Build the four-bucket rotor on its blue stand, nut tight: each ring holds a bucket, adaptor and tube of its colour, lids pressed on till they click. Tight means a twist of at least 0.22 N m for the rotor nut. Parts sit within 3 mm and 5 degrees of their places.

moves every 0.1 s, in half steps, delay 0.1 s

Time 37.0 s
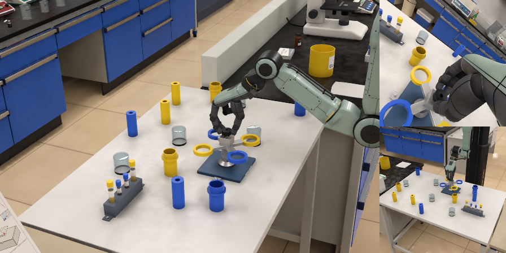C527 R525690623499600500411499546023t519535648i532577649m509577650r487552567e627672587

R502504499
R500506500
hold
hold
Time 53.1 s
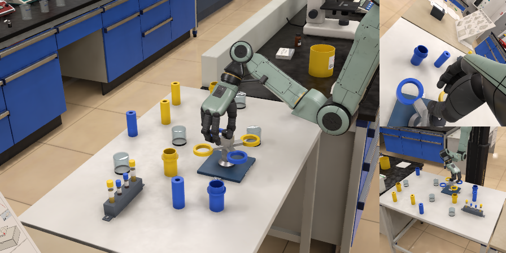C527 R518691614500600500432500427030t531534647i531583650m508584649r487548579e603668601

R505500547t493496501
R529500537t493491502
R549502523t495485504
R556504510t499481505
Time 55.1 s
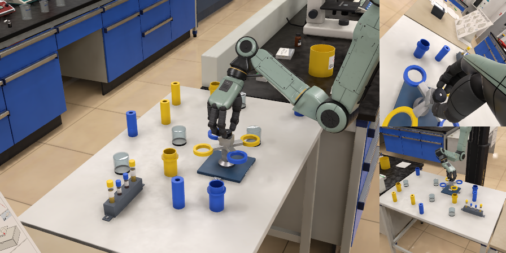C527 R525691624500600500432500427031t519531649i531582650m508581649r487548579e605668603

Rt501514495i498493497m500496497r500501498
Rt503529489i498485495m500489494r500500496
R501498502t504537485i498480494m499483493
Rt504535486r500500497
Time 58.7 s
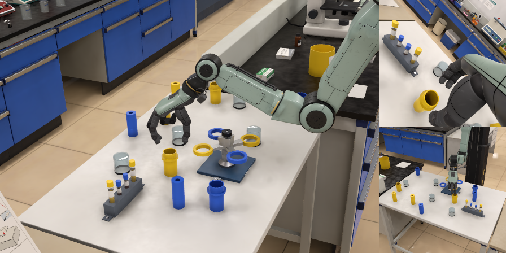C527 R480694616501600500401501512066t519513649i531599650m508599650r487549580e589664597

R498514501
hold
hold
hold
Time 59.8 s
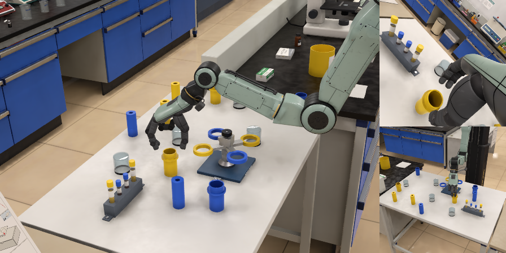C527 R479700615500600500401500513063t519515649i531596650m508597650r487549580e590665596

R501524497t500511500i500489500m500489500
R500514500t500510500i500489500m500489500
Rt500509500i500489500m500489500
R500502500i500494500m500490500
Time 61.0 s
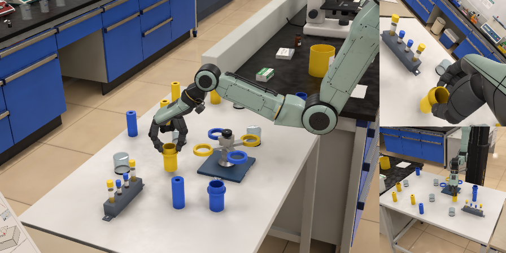C527 R479698615499600500401499514034t520529648i531583649m507583649r487549573e591665595

R519418502500504500500r500501497
R528424502499504498500
R538438504499506498500r500501497
R546454504499510498500
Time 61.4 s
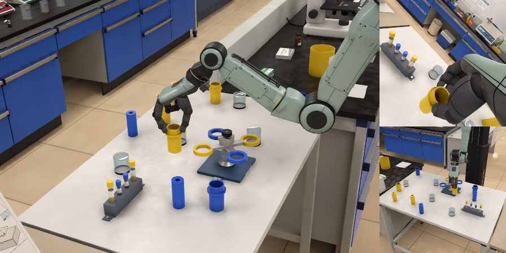C527 R484681615499600500401499517034t520529648i531583649m507583649r487550570e589664596

R562470503501512497500
R572484505501514497500r500501499
R570500506499512498500
R560512504499510498500
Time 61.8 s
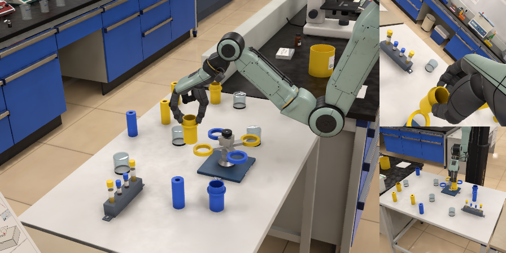C527 R500676616499600500404499527034t520529648i531583649m507583649r487551568e599668594

R539522503500508500500
R519526502
R507518501501502497500
hold
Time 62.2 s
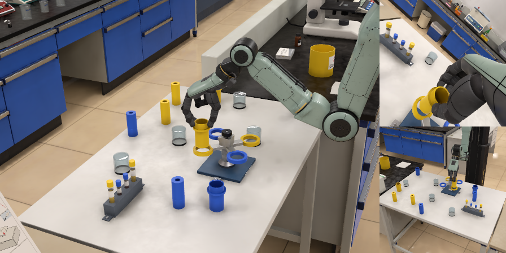C527 R505680616499600500405499530034t520529648i531583649m507583649r487552568e605669593

hold
hold
R501502497
R503506496
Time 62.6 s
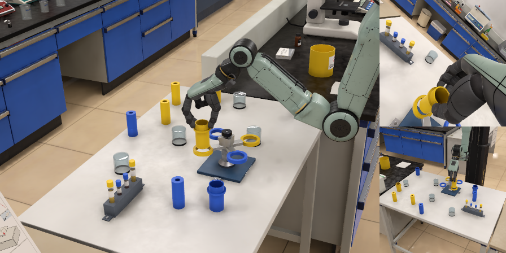C527 R505681616500600501405500531034t520529648i531583649m507583649r487552568e606669592

R501512497t501533489m500483494
R500516500
R500526500
R502534499
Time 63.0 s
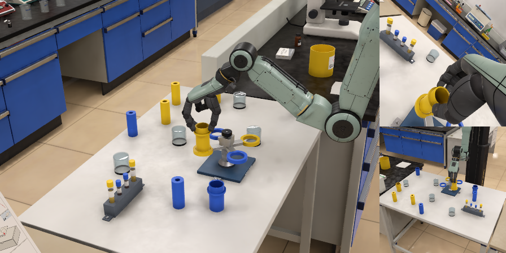C527 R505684616500600501405500531034t519529648i531582649m507583650r487552568e607670592

R502538499
R501538502
R501538502
R502536499
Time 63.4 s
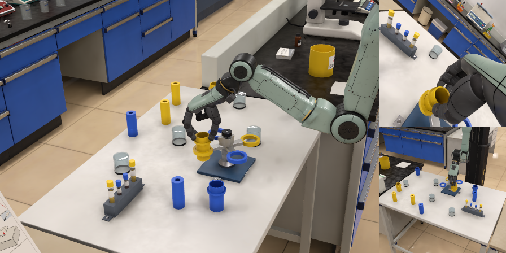C527 R505693616500600500405500531034t519529648i531582649m507583650r487552568e612671591

R502526499
R500516500
hold
hold
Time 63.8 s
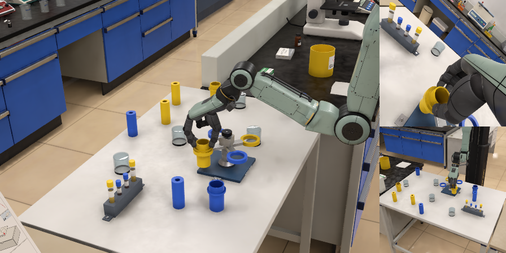C527 R506698616500600501405500531034t519529648i531582649m507583650r487552568e613671590

hold
Rt501517496i499491498m500491497
Rt500501500i500499500m500499500
Rt500499500i500501500m500501500
hold
Rt500501500i500501500m500501500
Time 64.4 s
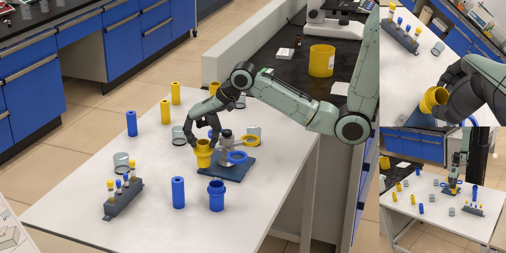C527 R506698616500600501405500531039t519526648i531584650m507585650r487552568e613671590

R500496500t500500499i500501500m500501500
R500492500t500496500i500505500m500505500r500500501
R500484500t501492500i500510500m500509500r500498505
R501468497t501489500i500511500m500511500r500497508
R502454490500498500500t501490500i500510500m501510500r500497508
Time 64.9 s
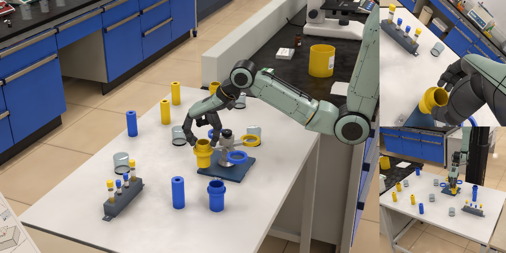C527 R506696616500600501405500531048t519523648i531589650m508590650r487551569e613671590

R505454473500494500500t500494500i500505500m501505500r500499506
R508464452500490500500r500500504
R514482429499484498500
R517498412499482498500
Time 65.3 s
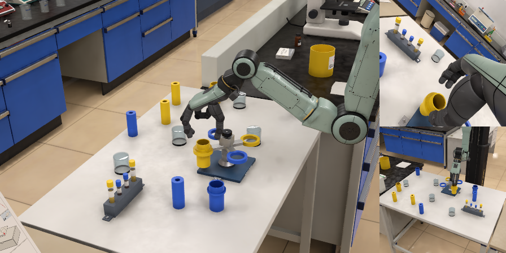C527 R507686610499600501404499527066t519513648i531598650m508598650r487548578e611670590

R517510403498480501500r500500501
R518516400498478501500
R520518399497478499500
R519520402497480499500
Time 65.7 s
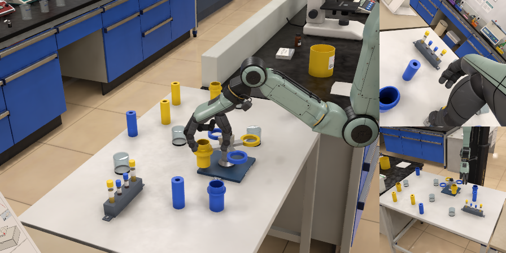C527 R511688589499600501401499512066t519513648i531598650m508598650r487548579e617671587

R516524414497482499500
R512528429497486499500
R509532455498490501500
R505532478
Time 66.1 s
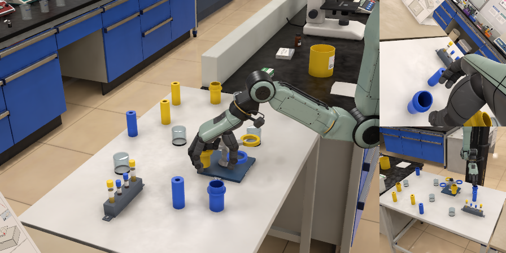C527 R514693570500600500400500498066t519513648i531598650m509598650r487548580e622672586

R501520493
hold
R500500500
hold
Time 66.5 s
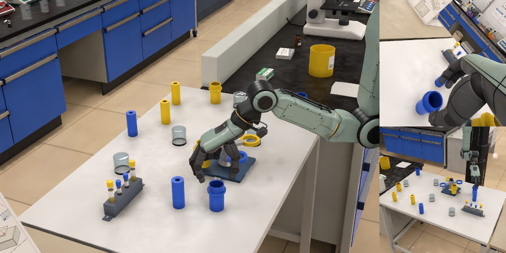C527 R515697567499600500400499496066t519513648i531598650m509598650r487548580e624672586

R500504500t500503500i500498500m500498500
R500518500t500506500i500494500m500495500
R500534500t500509500i500491500m500491500
R502534499t500511500i500490500m500490500
R502524499t500511500i500489500m500489500
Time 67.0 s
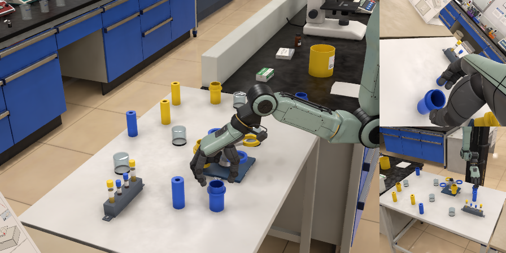C527 R515702567500600500400500496052t519520648i531591650m508592650r487548580e626672587

R500514500t500509500i500489500m500489500
Rt500509500i500489500m500489500
R501502502t500504499i499499499m500498498
Rt502519495i498495498m499493496r500500497
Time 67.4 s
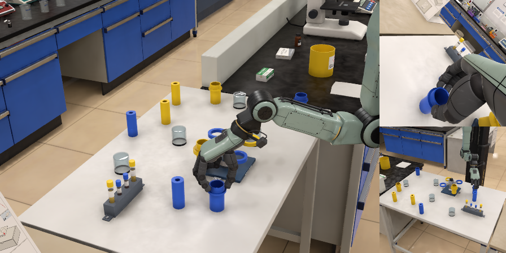C527 R515704567499600500400499496037t519526649i532582650m509583651r487548580e627672587

Rt503532490i498489496m499488494r500500496
Rt503533489i498485496m499484494
R500496500t503533489i498482495m499481493r500500497
R501478502r500500497
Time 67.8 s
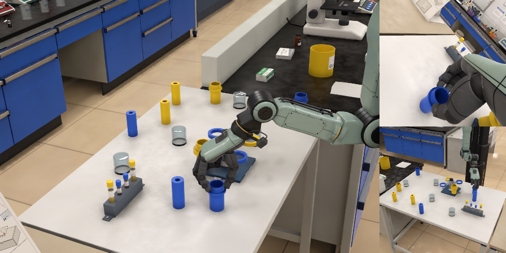C527 R515704567499600500400499496035t520530648i531583650m508584650r487549576e627672587

R502454504500498500500m500481494r500500497
R507438514m500482494r500501497
R512432530500496500500r500501497
R520434546500492500500
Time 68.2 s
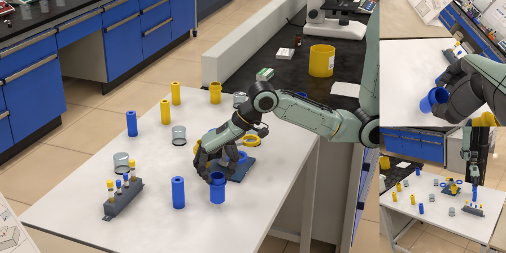C527 R516696568499600500400499495034t520529648i531582650m508583650r487549572e625672587

R527440560501492497500t502533489r500501497
R533450573501490497500
R537458580499488498500
R538464582501490497500r500501498
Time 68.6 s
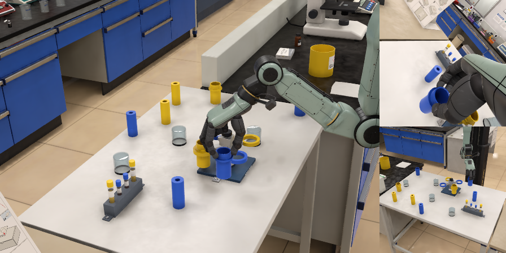C527 R523682583499600500401499488034t519529648i531582650m507583650r487550569e624672587

R537470580502490499500
R532484571502490499500
R526498558501492497500
R516512537
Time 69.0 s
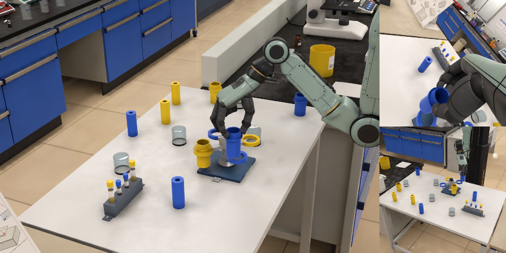C527 R530677600499600500402499480034t519529648i531582650m507583650r487551567e624672588

R509522518502498499500
R504516507
hold
R501500502
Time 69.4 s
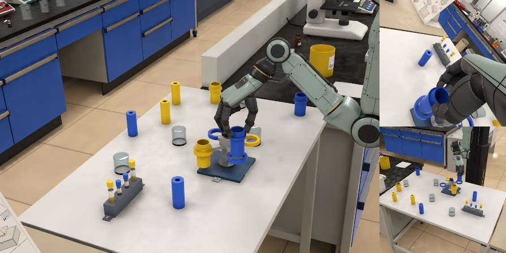C527 R532680603500600500402500479034t519529648i531582650m507584650r487551567e626672587

hold
R500500500
R500502500
R501506502
R501512502
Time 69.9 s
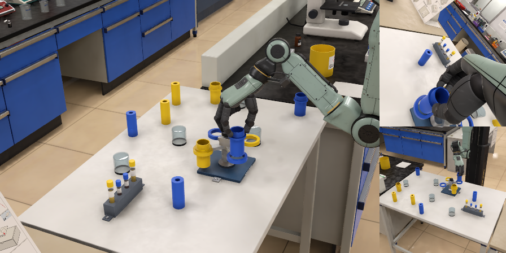C527 R532680604500600500402500479034t519529648i531582650m507584650r487551567e626672587

R500518500
R500528500
R500534500
R501536502
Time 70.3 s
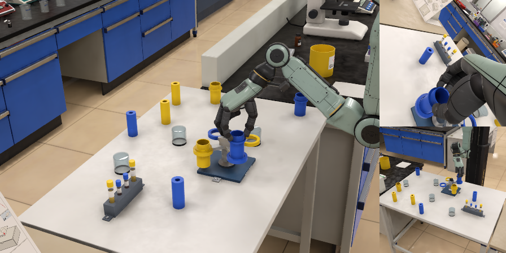C527 R532686604500600500402500479034t519529648i531582650m507584650r487551567e629672586

R503538501
R502538499
R500534500
R502526499
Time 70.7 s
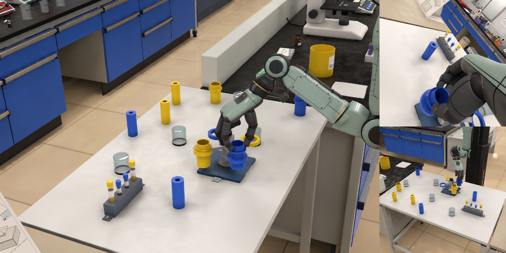C527 R532694604500600500402500479034t519529648i531582650m507584650r487551567e633671584

R502516499
R500508500
hold
hold
